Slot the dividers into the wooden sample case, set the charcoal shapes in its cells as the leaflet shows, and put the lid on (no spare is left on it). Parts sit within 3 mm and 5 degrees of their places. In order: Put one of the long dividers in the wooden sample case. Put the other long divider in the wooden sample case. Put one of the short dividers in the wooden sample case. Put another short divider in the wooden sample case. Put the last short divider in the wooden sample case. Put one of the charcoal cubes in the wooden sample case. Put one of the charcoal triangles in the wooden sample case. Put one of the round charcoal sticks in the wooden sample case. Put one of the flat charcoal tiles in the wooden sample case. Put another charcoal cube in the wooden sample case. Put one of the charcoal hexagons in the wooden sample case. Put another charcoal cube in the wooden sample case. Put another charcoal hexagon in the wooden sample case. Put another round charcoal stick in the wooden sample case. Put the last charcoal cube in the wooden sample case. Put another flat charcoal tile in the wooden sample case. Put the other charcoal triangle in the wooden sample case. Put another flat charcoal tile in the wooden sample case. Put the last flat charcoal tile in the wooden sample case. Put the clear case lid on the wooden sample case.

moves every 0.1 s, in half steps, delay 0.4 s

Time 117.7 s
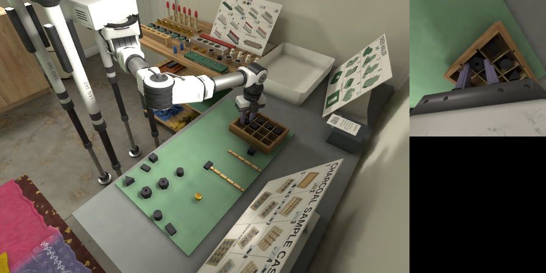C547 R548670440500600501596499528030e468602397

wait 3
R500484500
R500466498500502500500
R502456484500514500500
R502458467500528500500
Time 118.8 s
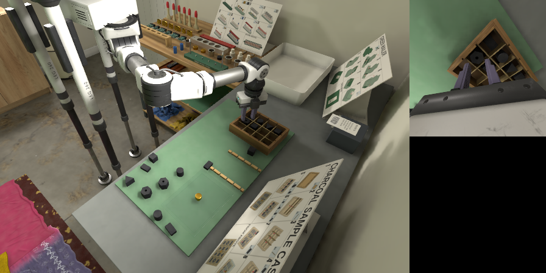C547 R548663438500600501598499522033e467599396

R502498439500538500500
R502500439500538500500
R502502439500538500500
R500504438498538500500
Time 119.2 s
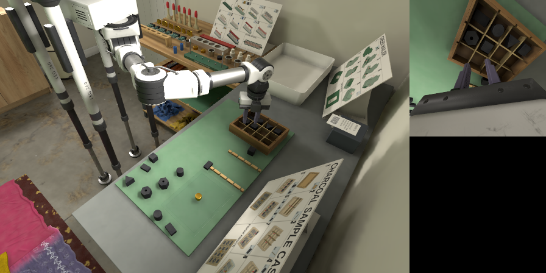C547 R548659427500600500600500495033e464596395

R500510440498538500500
R501516443500538500500
R501522453500532500500
R502524466500524500500
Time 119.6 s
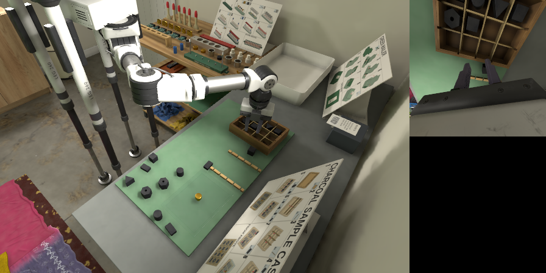C547 R549659414500600501595500468033e460596393

R500516482
hold
R500500498498500500500
hold
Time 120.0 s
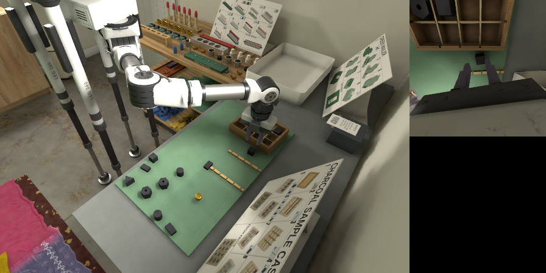C547 R549663404500600501584501446033e459597393

hold
R500520500
R500536500
R498542501
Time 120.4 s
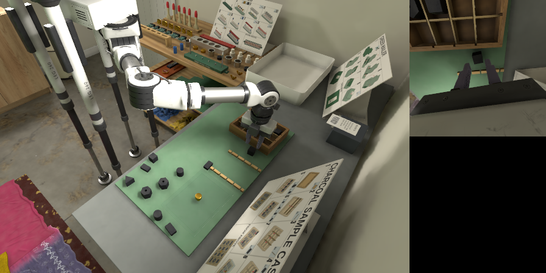C547 R549664402500600500582500443033e459598392

R500532500
R500518500
R500508500
hold
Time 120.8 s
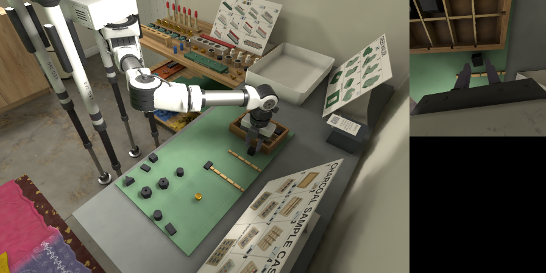C547 R549669402500600500582500443033e459600392

hold
hold
hold
R500500500500500500490
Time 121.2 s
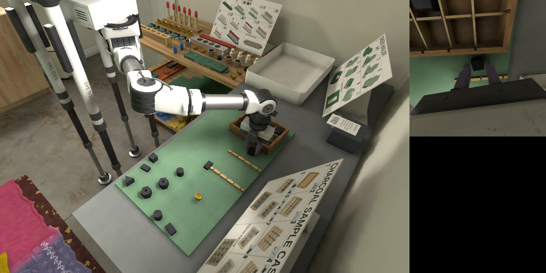C547 R549672402500600500583500443033e459602392

hold
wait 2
R500490500
R500474500
R500454500
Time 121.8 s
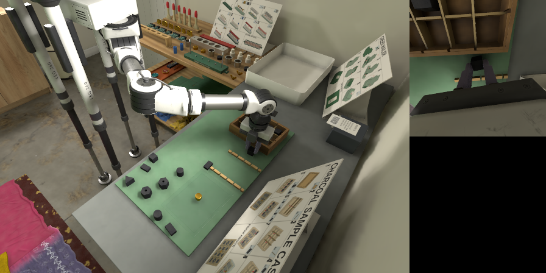C547 R549672402500600500582500443024e459602392

R500440500
R509434514500504500500
R524438539500508500500
R541454563500514500500
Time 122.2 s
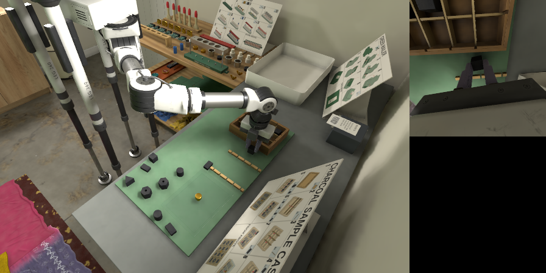C547 R549669402500600500582500443024e459601392

R549476579500516500500
R550500582500516500500
R545516572500514500500
R533526553500510500500
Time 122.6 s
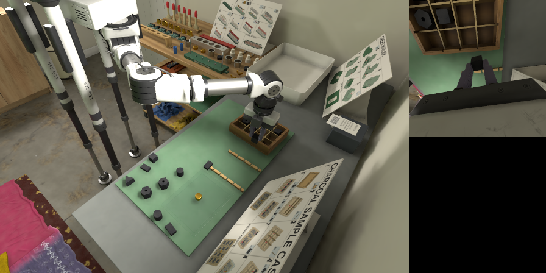C547 R552656407500600500580500441024e460595394

R520528536500506498500
R512522519500504498500
R504512507
hold
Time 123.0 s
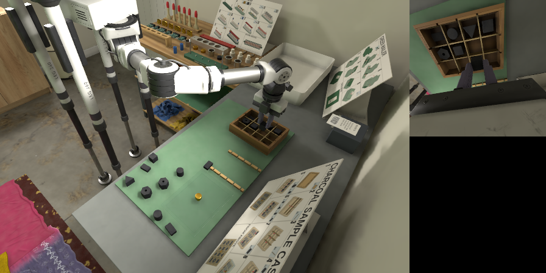C547 R561656422500600500573500432024e472594400

hold
hold
hold
R500514500
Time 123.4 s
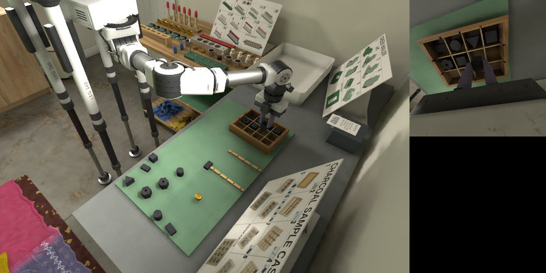C547 R563660426500600500572500430024e475596402

R500528500
R500540500
R500538500
R498530500
R500522500
R500512500
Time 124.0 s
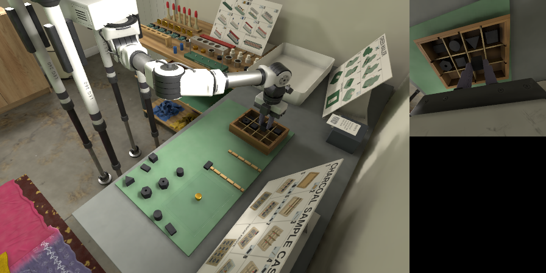C547 R563663426501600500572500430024e475597402

hold
hold
R500500500502500500503
hold
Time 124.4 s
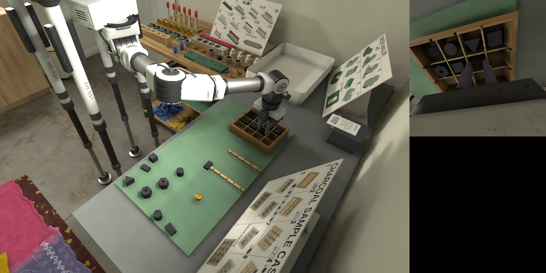C547 R563669426501600500572500430024e476600402

R500500500500500500500
hold
hold
hold
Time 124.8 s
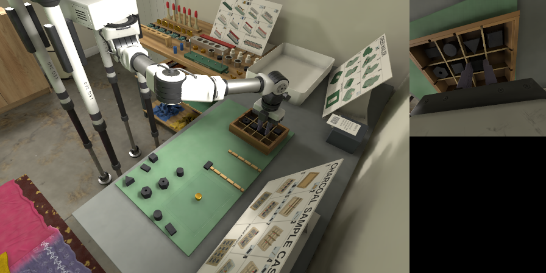C547 R563670426500600501572500430024e476601402

hold
hold
R500482500
R498464500
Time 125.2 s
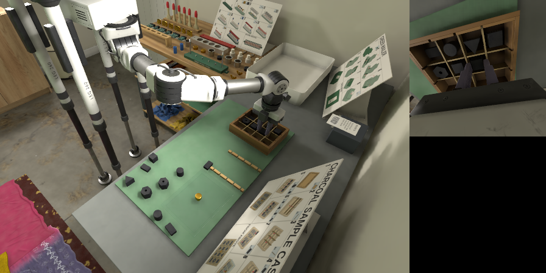C547 R563670426500600501572500430027e476601402

R486448490500504500500
R468448480500510500500
R443454462500514500500
R423468451500514500500
R411482442500516500500
R409494441501516502500
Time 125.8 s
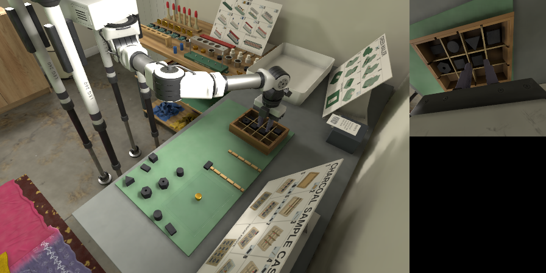C547 R562664426500600500571500430027e474597401

R407500441501516502500e405500465
R407502441500516502500
R406500439500516500500
R408498439500516500500
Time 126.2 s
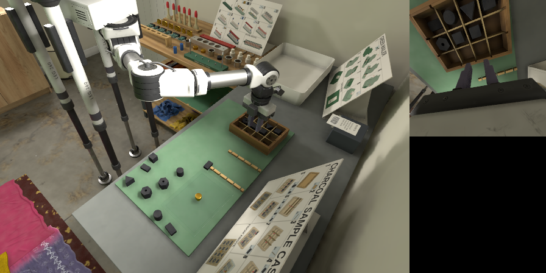C547 R548657416501600500564499423027e459592394

R407500441502516500500
R407500441500516502500
R407500441500516502500
R407500441500516502500
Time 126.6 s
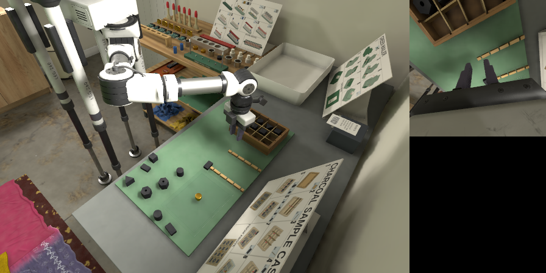C547 R529657404501600500555500416027e439592388

R407502441502518500500
R405500441500518500500
R406500439500516500500
R408500439500516502500
